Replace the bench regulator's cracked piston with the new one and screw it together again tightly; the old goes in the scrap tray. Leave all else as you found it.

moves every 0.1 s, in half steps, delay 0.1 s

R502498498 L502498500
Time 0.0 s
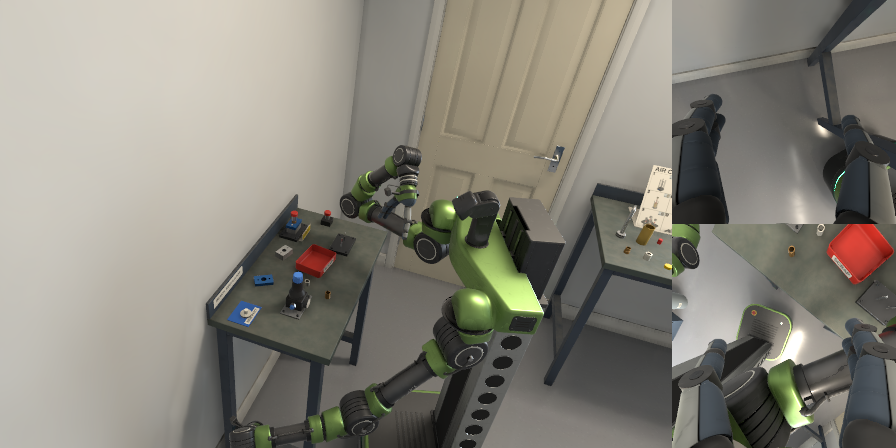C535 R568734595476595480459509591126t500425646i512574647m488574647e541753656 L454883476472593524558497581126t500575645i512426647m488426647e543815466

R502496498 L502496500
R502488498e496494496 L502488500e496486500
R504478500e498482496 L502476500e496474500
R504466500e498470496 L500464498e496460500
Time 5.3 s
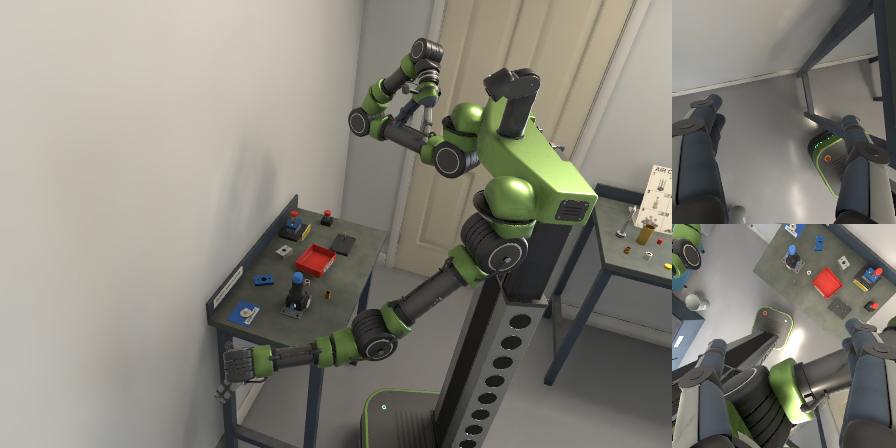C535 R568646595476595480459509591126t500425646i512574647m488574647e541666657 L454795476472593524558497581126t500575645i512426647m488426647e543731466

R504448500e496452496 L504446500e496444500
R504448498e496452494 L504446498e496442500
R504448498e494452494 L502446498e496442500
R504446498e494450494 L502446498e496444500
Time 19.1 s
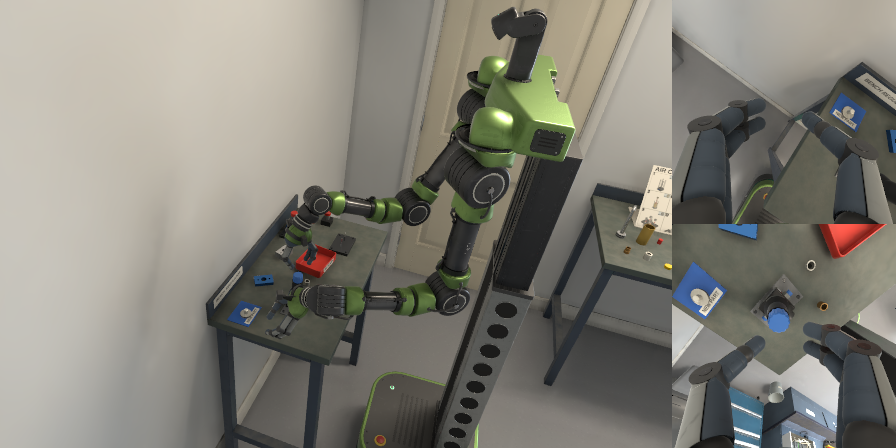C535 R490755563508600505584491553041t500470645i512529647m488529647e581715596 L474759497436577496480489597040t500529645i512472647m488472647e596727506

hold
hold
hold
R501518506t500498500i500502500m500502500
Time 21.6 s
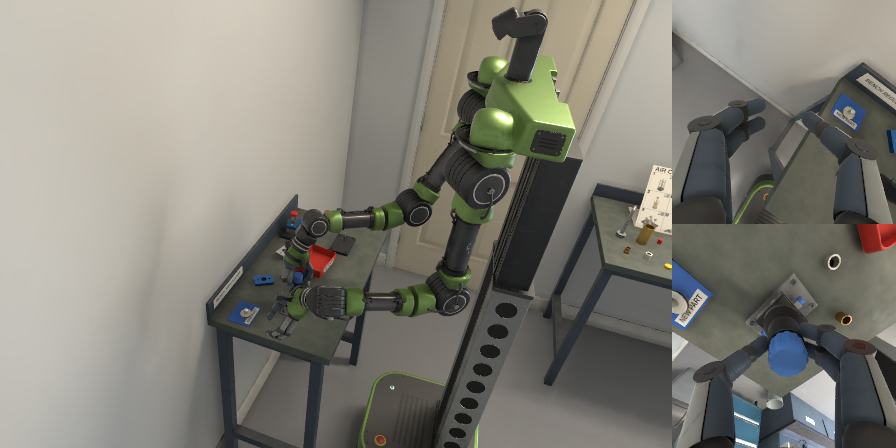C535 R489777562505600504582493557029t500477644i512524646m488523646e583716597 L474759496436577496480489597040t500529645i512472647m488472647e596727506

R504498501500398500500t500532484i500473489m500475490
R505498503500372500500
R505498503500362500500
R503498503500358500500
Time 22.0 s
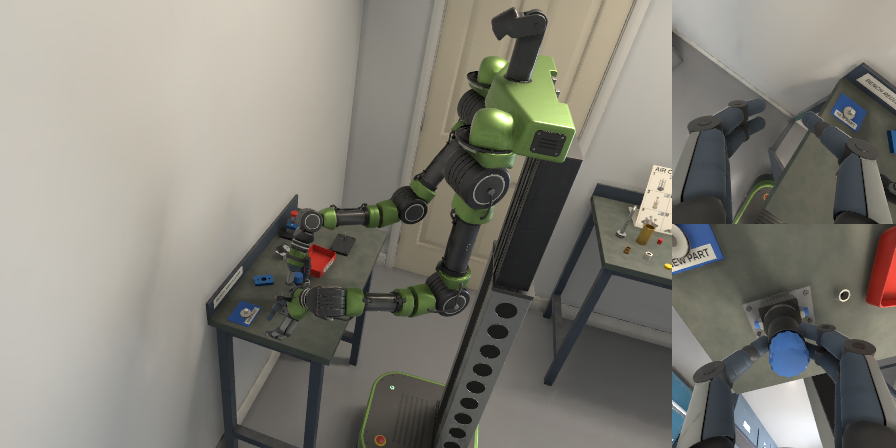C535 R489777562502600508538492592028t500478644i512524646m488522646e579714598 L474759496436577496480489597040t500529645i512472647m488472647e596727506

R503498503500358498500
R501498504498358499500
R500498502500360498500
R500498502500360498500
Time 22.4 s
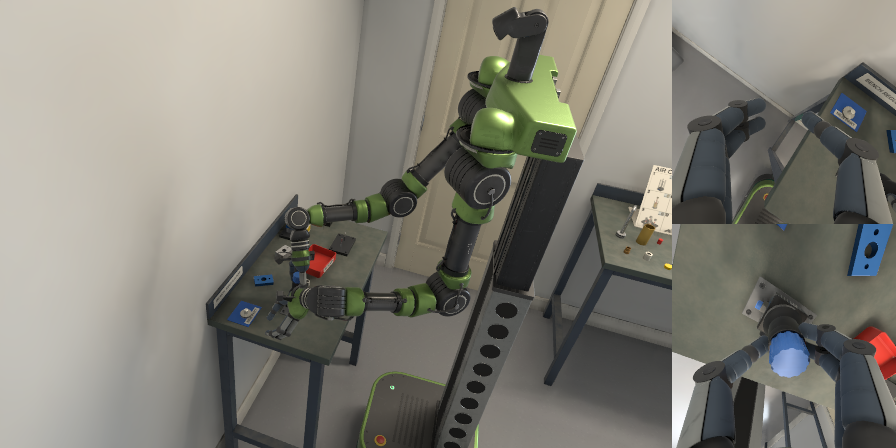C535 R490777562496600507458492590028t500478644i512524646m488523646e568707596 L474759496436577496480489597040t500529645i512472647m488472647e596727506

R500498502500360498500
R499498502500360498500
R499498502500360498500
R498498500502360500500
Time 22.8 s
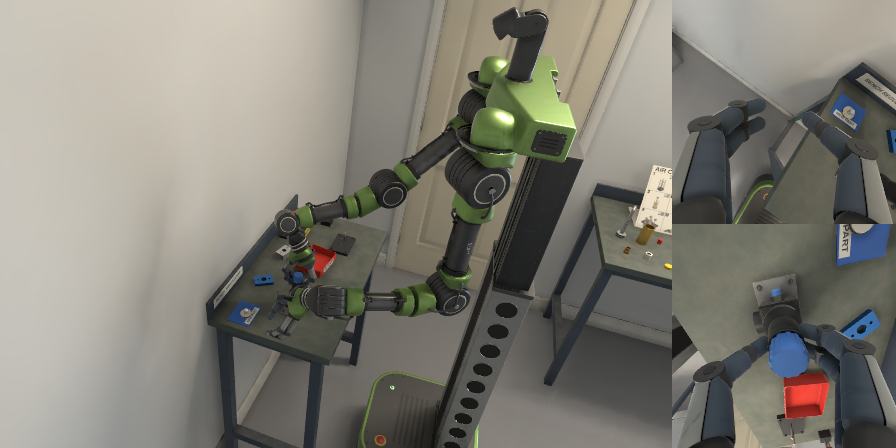C535 R490777563493600502405493531028t500478644i512523646m488522646e557696592 L474759496436577496480489597040t500529645i512472647m488472647e596727506

R500498500502360500500
R500498500502358500500
R500498498502358500500
R500498498502358500500
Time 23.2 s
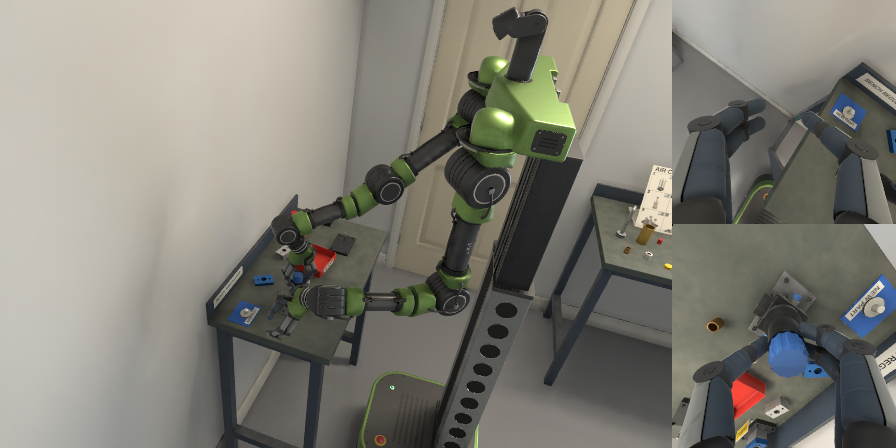C535 R490777563494600496412493453028t500478644i512523646m488522646e553689586 L474759496436577496480489597040t500529645i512472647m488472647e596727506

R500498498502360501500
R499498496500360502500
R501498496500360502500
R501500496502358501500
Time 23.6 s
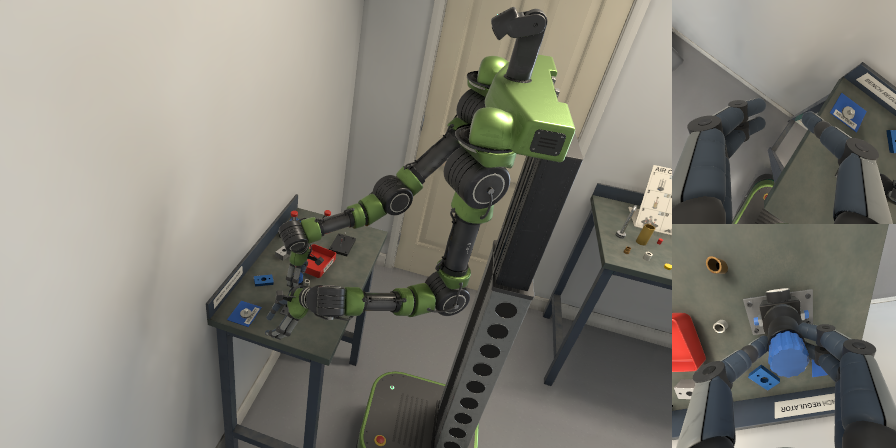C535 R489777564498600492474492404028t500477644i512523646m488522646e561697584 L474759496436577496480489597040t500529645i512472647m488472647e596727506

R501500496502358501500
R503500495502358501500
R503500495500358502500
R505500497500360502500
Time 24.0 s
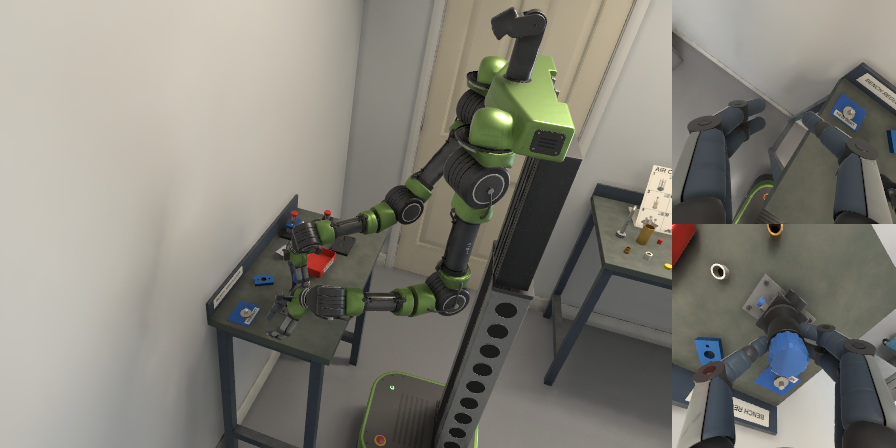C535 R489777563505600494553492416028t500477644i512523646m488522646e572708587 L474759496436577496480489597040t500529645i512472647m488472647e596727506

R505500497500360502500
R505500497500360502500
R506500499499366502500
R504498499499404502500
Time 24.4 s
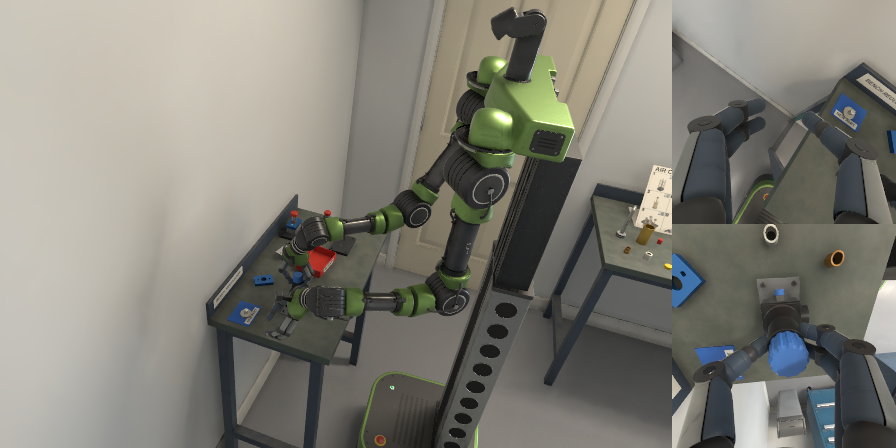C535 R489777563508600500598492481028t500477644i512523646m488522646e581714592 L474760496436577496480489597040t500529645i512472647m488472647e596727506

hold
hold
hold
hold
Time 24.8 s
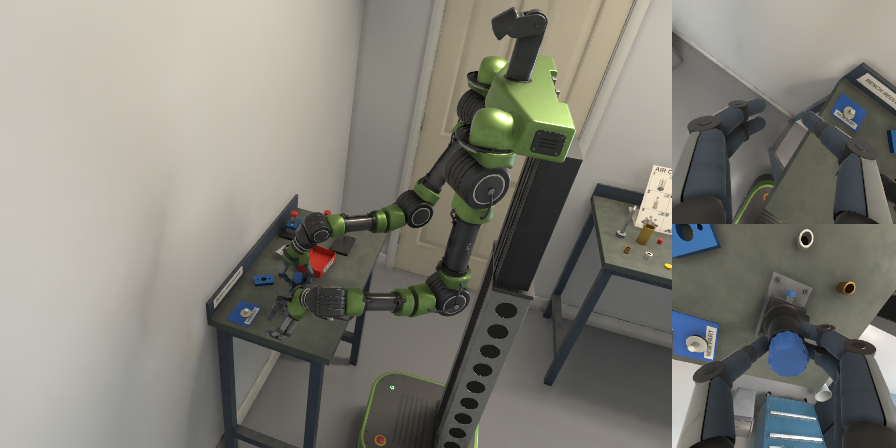C535 R489777563507600501599493513028t500478644i512523646m488522646e583716595 L474759496436577496480489597040t500529645i512472647m488472647e596727506

Rt500524490i500479493m500481493
R504500501500504500500t500508497i500493498m500493498
R504500501500514500500t500499500i500501500m500501500
R502500501500530502500t500498500i500502500m500502500
R503500503498564500500t500498500i500503500m500503500
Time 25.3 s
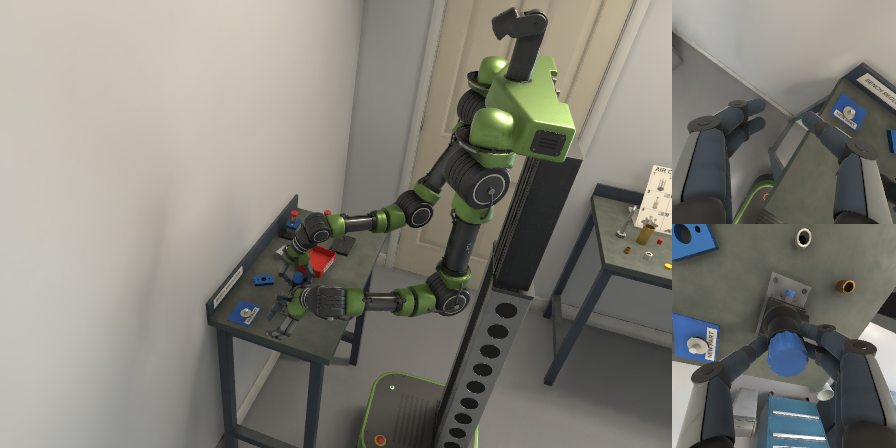C535 R489777563507600501599493508032t500475644i512524646m488523646e583716595 L474759496436577496480489597040t500529645i512472647m488472647e596727506

R503500503498600500500t500497500i500504500m500504500
R503498503500626500500m500503500
R500498502500638502500
R500498502500640502500
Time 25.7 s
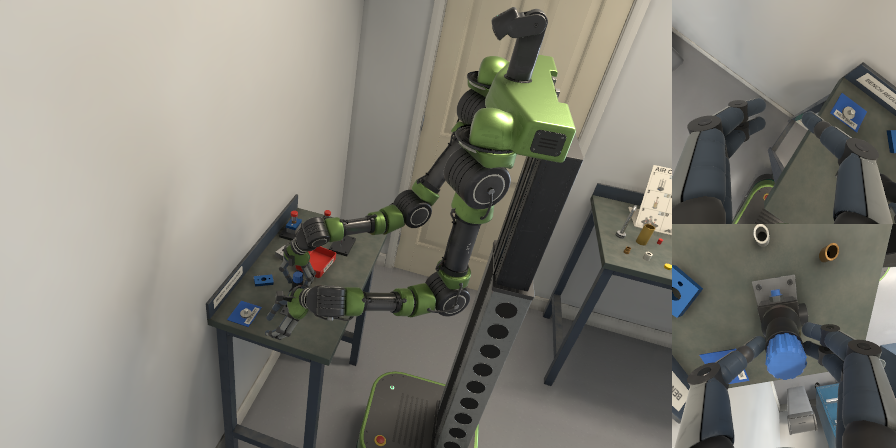C535 R489778563507600496588492454039t500472644i512528646m488527646e581714592 L474759496436577496480489597040t500529645i512472647m488472647e596727506

R500498502500640502500
R503496503502640501500
R503496503502640500500
R504496501500638500500
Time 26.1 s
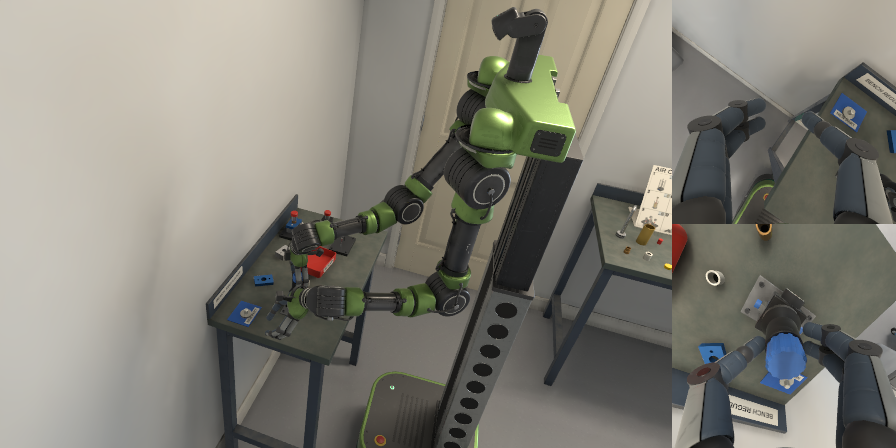C535 R489778563501600493526493404039t500471644i512529646m488527646e572707587 L474759496436577496480489597040t500529645i512472647m488472647e596727506

R502496501500638500500t500501500
R505498503500638500500
R505496503500640500500
R507496502500640498500
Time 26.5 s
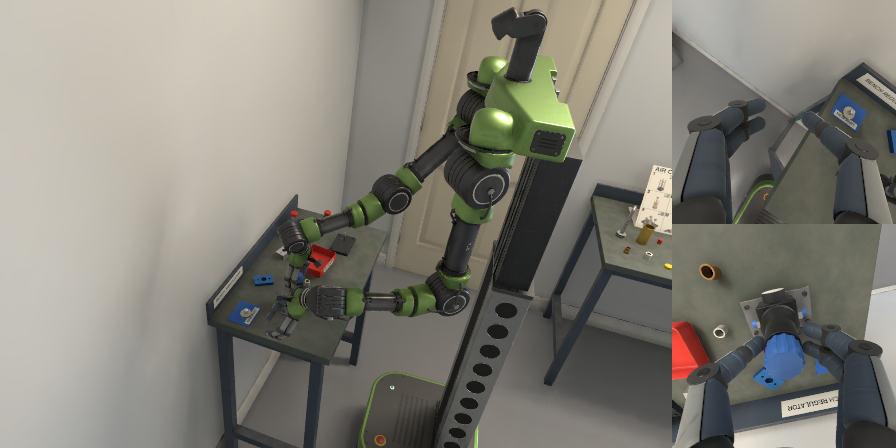C535 R489778563495600494448492415040t500471644i512529646m488527646e560696583 L474759496436577496480489597040t500529645i512472647m488472647e596727506

R504496501500640498500
R504496501500640498500t500502500
R504498501500640500500t500502499
R504498501498640500500
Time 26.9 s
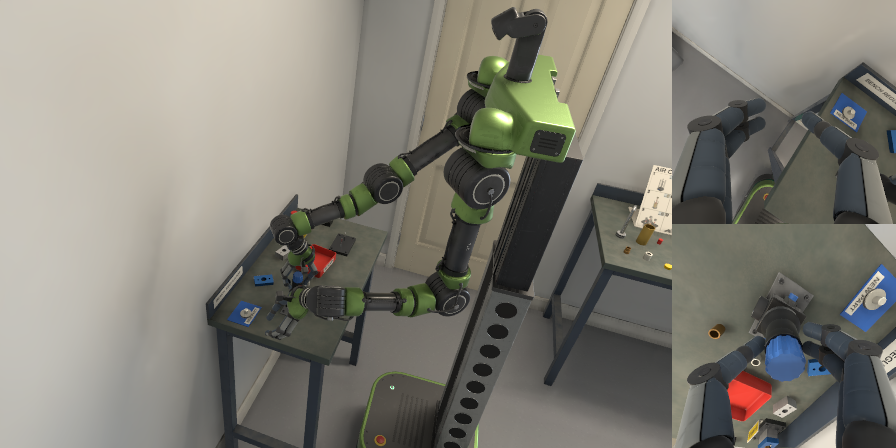C535 R489777562493600499402493481039t500471644i512529646m488527646e552688585 L474759496436577496480489597040t500529645i512472647m488472647e596727506

R504498501498632500500
R506496500498594499500
Rt500501500
hold
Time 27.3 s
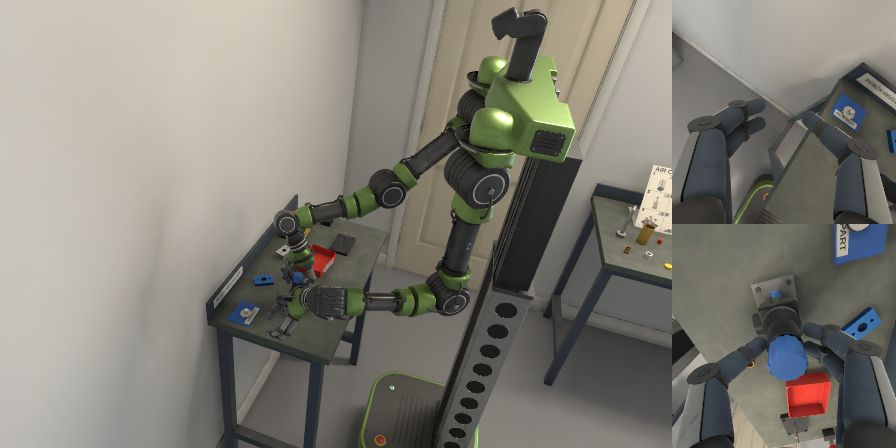C535 R489777562494600504412493547038t500473643i512529646m488527646e557696592 L474759496436577496480489597040t500529645i512472647m488472647e596727506

Rt500498501i500501500m500502500
Rt500497502
R503498503t500496502m500503501
Ri500501500
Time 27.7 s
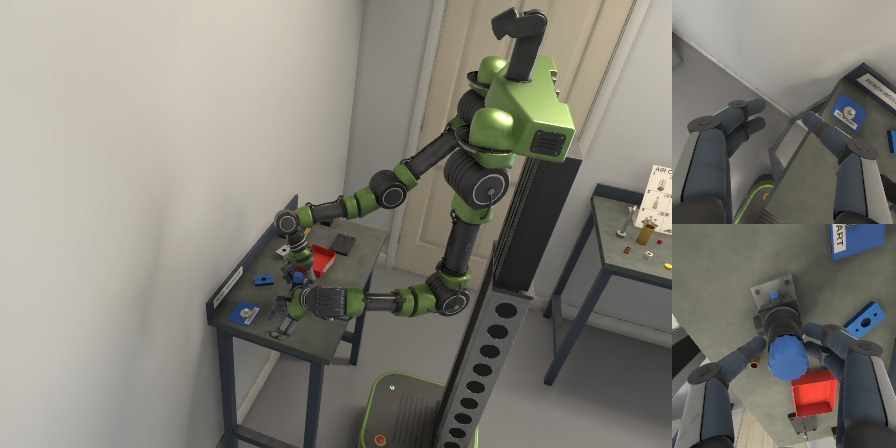C535 R489777562494600503414493550041t500471645i512529646m488529646e558697592 L474760496436577496480489597040t500529645i512472647m488472647e596727506

hold
R503498503500500502500t500499500
R503498503
hold
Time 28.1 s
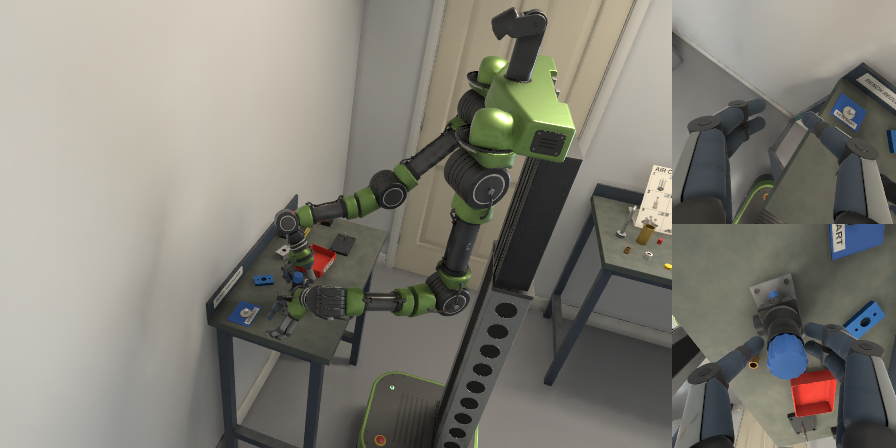C535 R489777563494600504414493550044t500469645i512530646m488531647e558697592 L474759496436577496480489597040t500529645i512472647m488472647e596727506

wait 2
Rt500508500i500493501m500491500
R505498503t500503499i500498500m500497499
R505498503500498500500t500515496i500489498m500488497
Rt500500501i500495500m500495500
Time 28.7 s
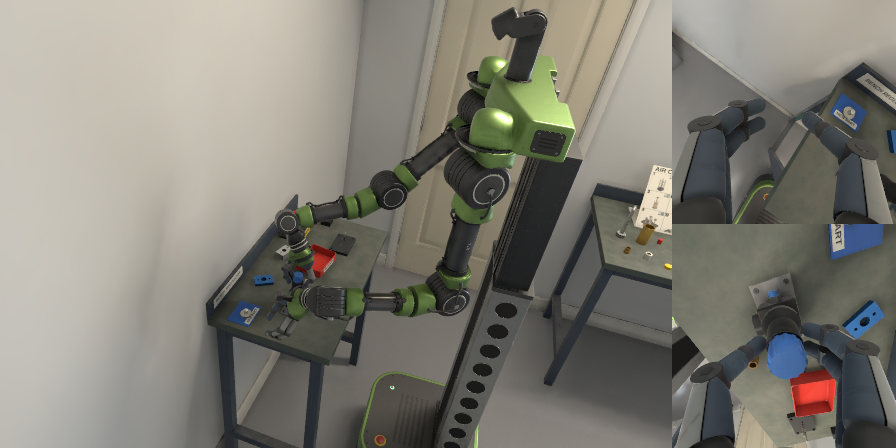C535 R489777563494600504414493550036t500473645i512527647m488526647e559698592 L474759496436577496480489597040t500529645i512472647m488472647e596727506

R502498501500498500500t500498501
R502498501500496500500t500510497i500492498m500493498
R504500501500484500500t500525490i500483494m500484494
R504498501500466500500t500535483i500475490m500476490
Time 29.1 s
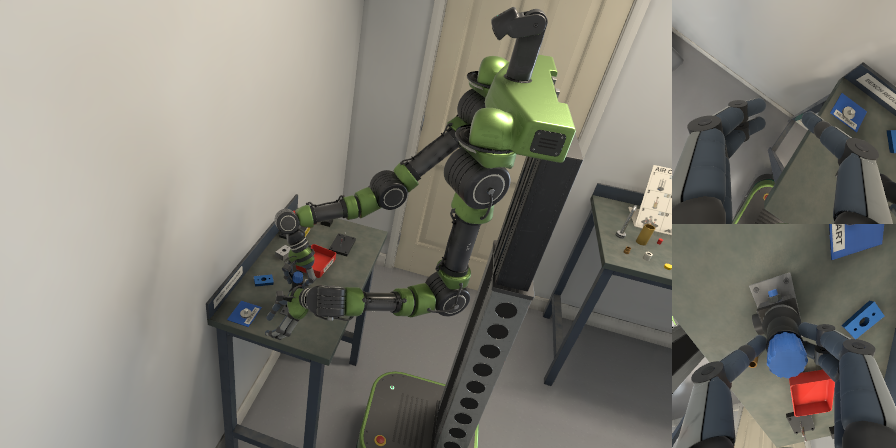C535 R489777563494600504413493549032t500474645i512524647m488522647e558698592 L474759496436577496480489597040t500529645i512472647m488472647e596727506

R503498503500432500500t500533484i500475490
R501498504500398500500t500533484i500473489m500475490
R501496504500374500500
R501496504500364500500
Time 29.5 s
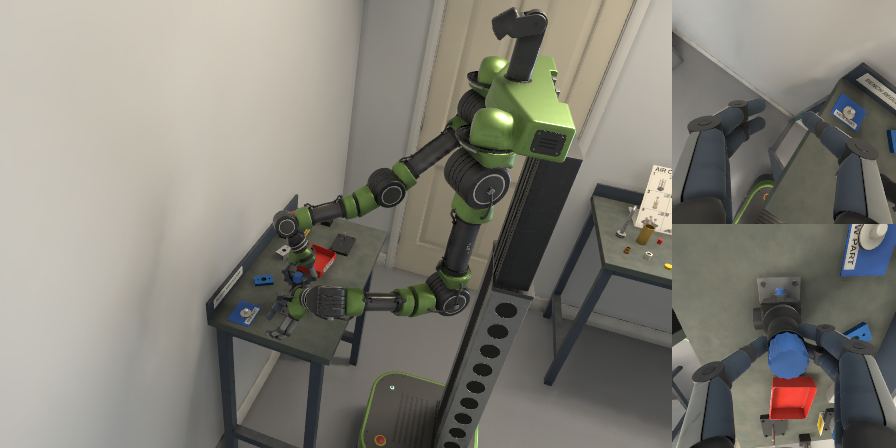C535 R490777563492600501402492518029t500476644i512523646m488521646e555694590 L474759496436577496480489597040t500529645i512472647m488472647e596727506

R500496502502360500500
R500496502502360500500
R500498502502360500500
R500498502502360500500
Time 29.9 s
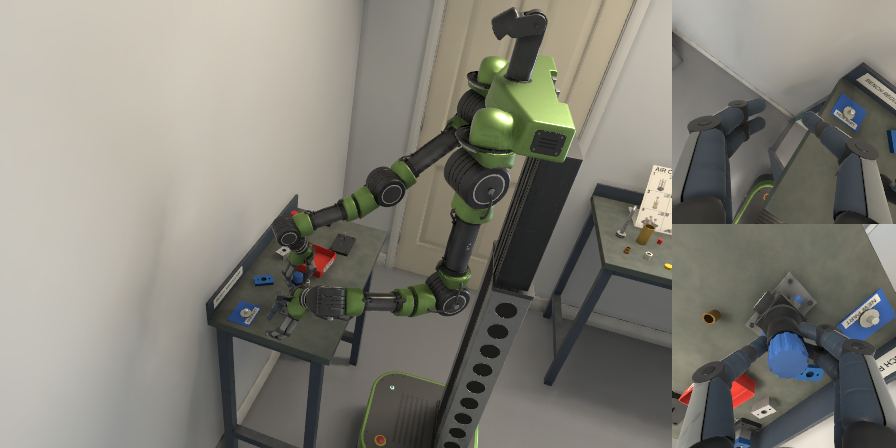C535 R489777563494600495419492442028t500476644i512523646m488521646e555691585 L474759496436577496480489597040t500529645i512472647m488472647e596727506

R500498500502360501500
R500498500502360501500
R500498500502360501500
R502498500502360501500
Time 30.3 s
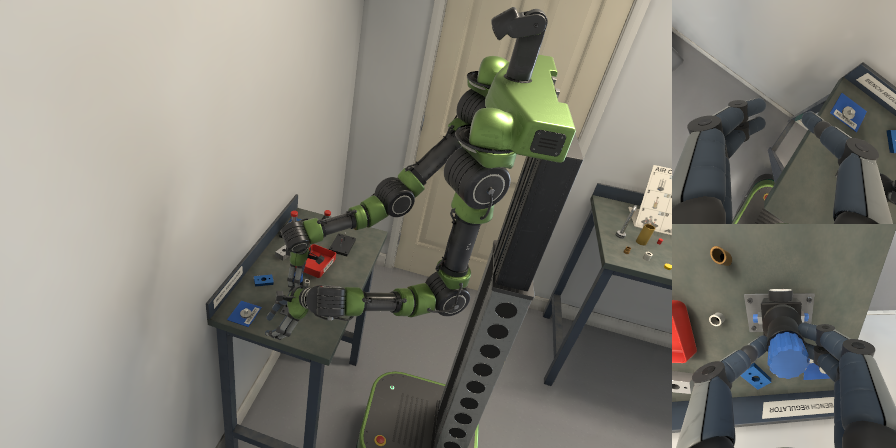C535 R489777563499600492486492401028t500477644i512523646m488521646e564701585 L474759496436577496480489597040t500529645i512472647m488472647e596727506

R502498500502362501500
R502498500500362502500
R504498499500360502500
R504498499500360502500
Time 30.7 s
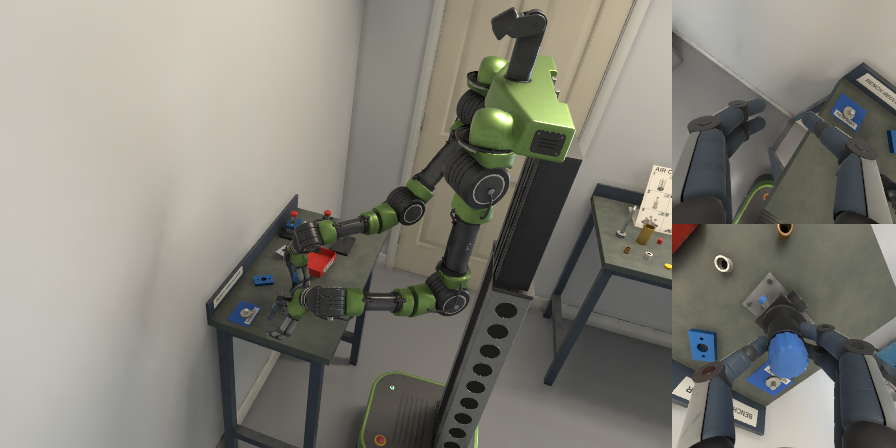C535 R489777563505600494562492422028t500477644i512523646m488521646e575710588 L474759496436577496480489597040t500529645i512472647m488472647e596727506

R504498499500360502500
R504498499499368502500
R504498499499406504500
hold
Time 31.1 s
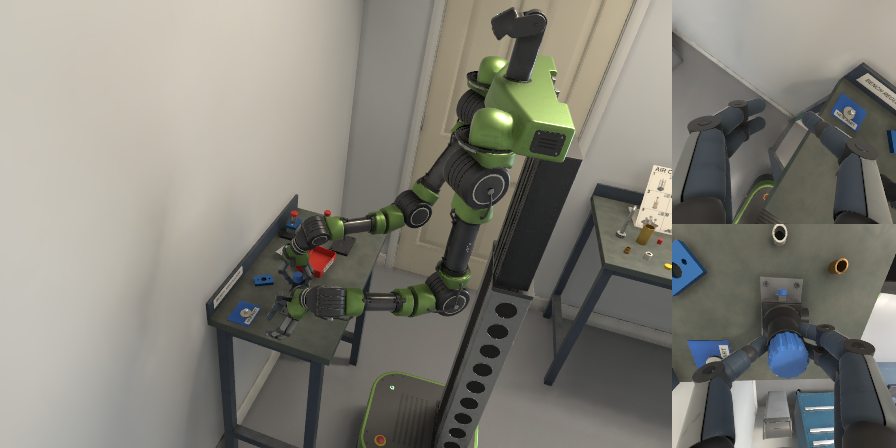C535 R489777563508600500599492491028t500477644i512523646m488521646e582715594 L474760496436577496480489597040t500529645i512472647m488472647e596727506

R502498501499484502500
Rt500530486i500475490m500477491
Rt500524491i500480493m500482494
Rt500523491i500481493m500483494
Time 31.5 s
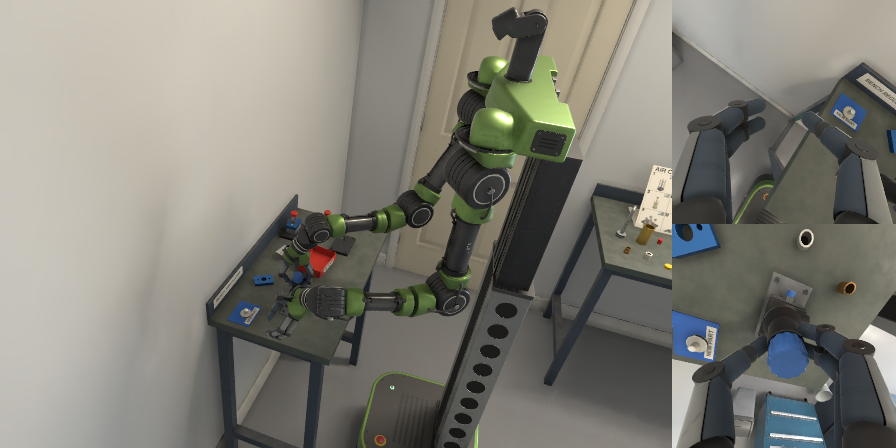C535 R489777563507600501599493513028t500477644i512523646m488521646e583716595 L474759496436577496480489597040t500529645i512472647m488472647e596727506

hold
hold
R502498501
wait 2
Rt500512496i500490497m500491497
R502498500500502500500t500499500i500499500m500499500
R502498501500512500500t500498500i500501500m500501500
R502498501500528500500t500498500i500502500m500502500
R502500501500562500500t500497500i500503500m500503500
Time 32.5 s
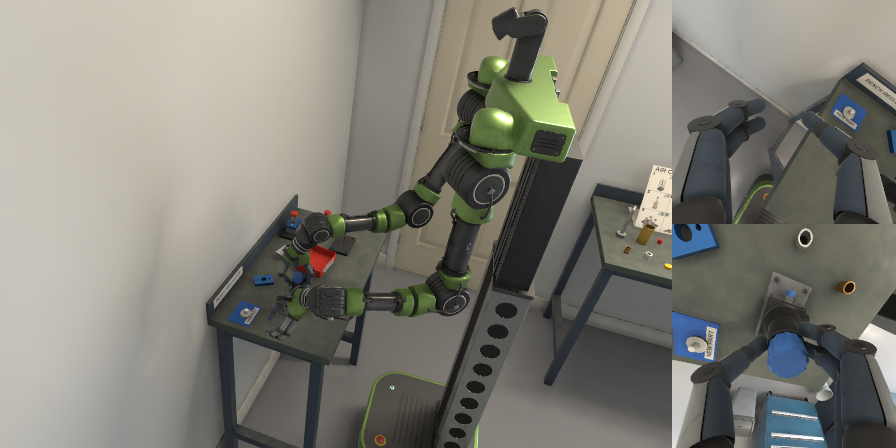C535 R489777563507600501599493511032t500474644i512525646m488523646e583716595 L474759496436577496480489597040t500529645i512472647m488472647e596727506

R502500501500594500500t500497500i500504500m500503500
R502498501500618502500i500503500m500503500
R501496504500628502500
R501498504500630502500i500502500m500503500
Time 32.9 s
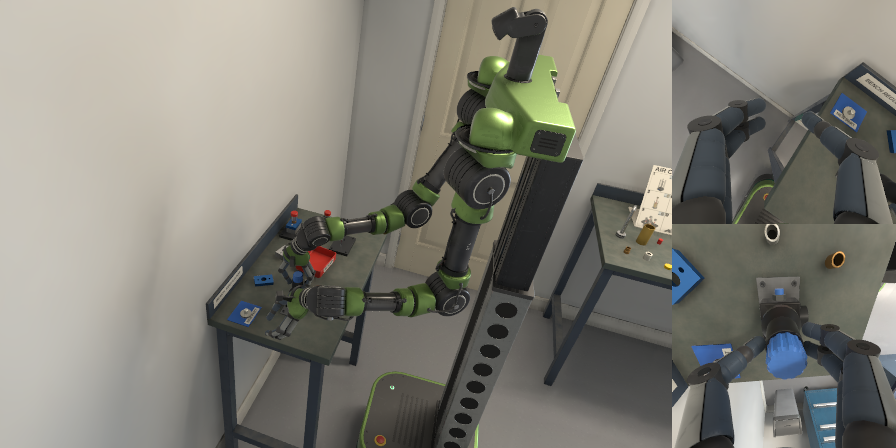C535 R489777563507600498593492465039t500471644i512528646m488526646e581714592 L474759496436577496480489597040t500529645i512472647m488472647e596727506

R501498504500630502500t500499501m500503500
R501498504500628502500t500498501
R503498503500628502500m500502500
R505498503500628500500
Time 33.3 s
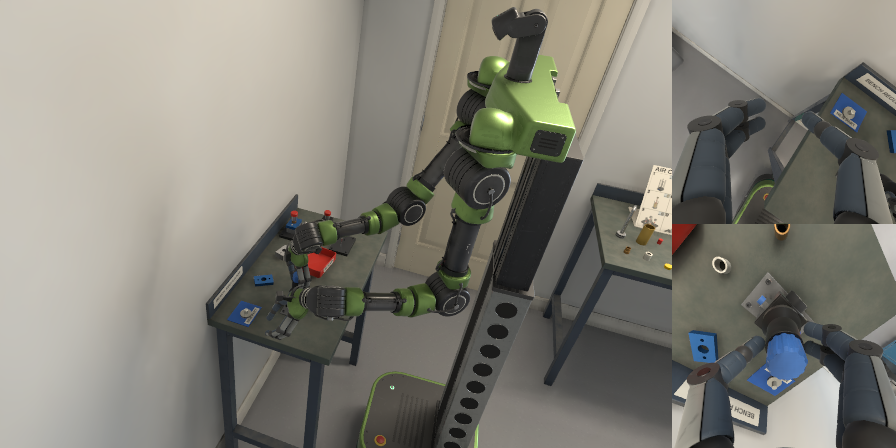C535 R489777563503600493544493410043t500470645i512530646m488529646e573708587 L474759496436577496480489597040t500529645i512472647m488472647e596727506

R505496503500630500500
R505496503500630500500
R505496503500630500500
R505498503500628498500
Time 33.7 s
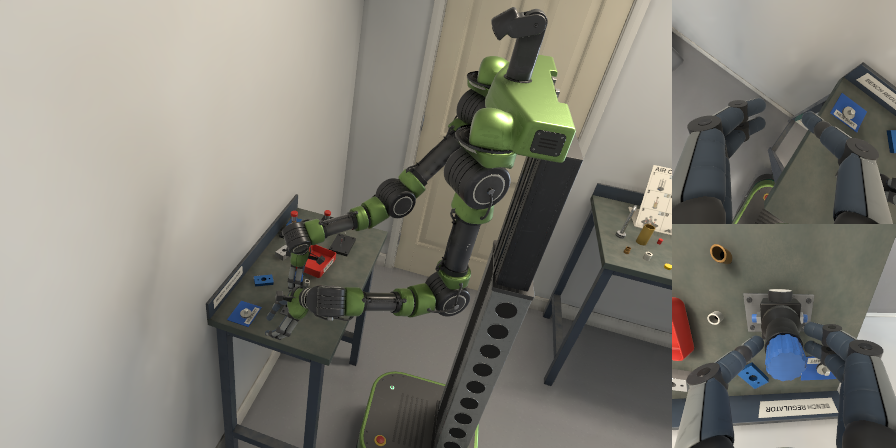C535 R489777563497600493470493405044t500469645i512530646m488530646e562699584 L474759496436577496480489597040t500529645i512472647m488472647e596727506

R505496503500628498500
R505496503500628498500
R504496501500630500500
R506498500500630500500
